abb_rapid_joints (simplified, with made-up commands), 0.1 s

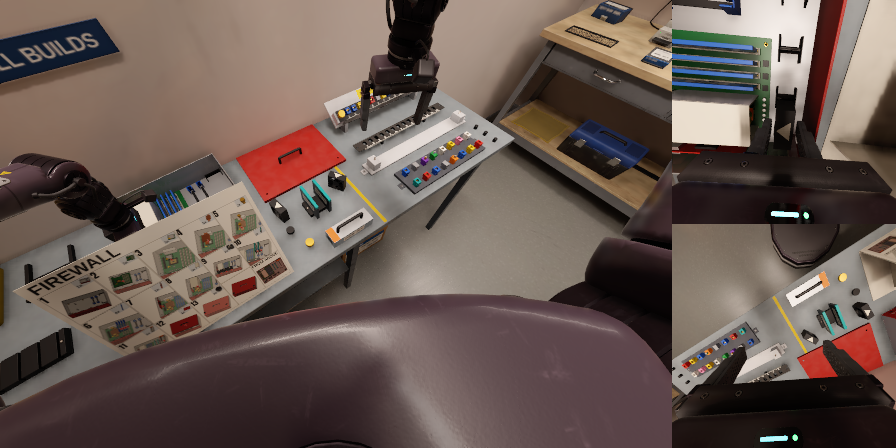R joints 135 27 -132 89 -74 39 142, 536 -201 339, 0 0 -100, 0 100 0, 110. L joints 97 62 -126 79 -61 8 -134, 481 458 63, 0 0 -100, -88 -47 0, 34. Torso joints 814. Base. Camera 122 -9 667, 48 -8 -87, -17 -99 0
T_ROB_R: MoveAbsJ [134.8,27.4,-131.8,88.7,-73.6,39.0,142.3], v10, fine, tool0;
T_ROB_R: g_MoveTo 110.0;
T_ROB_L: MoveAbsJ [96.8,62.4,-125.8,79.0,-61.3,8.4,-134.1], v10, fine, tool0;
T_ROB_L: g_MoveTo 34.2;
Set_torso [814.0];
Set_base [0.0,0.0,0.0];

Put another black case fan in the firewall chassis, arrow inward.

T_ROB_R: MoveAbsJ [134.9,27.4,-131.8,88.8,-73.7,39.0,142.3], v10, fine, tool0;
T_ROB_L: MoveAbsJ [96.9,62.6,-125.7,79.1,-61.3,8.3,-134.1], v10, fine, tool0;
T_ROB_L: g_MoveTo 39.2;
Set_base [0.1,0.0,0.0];
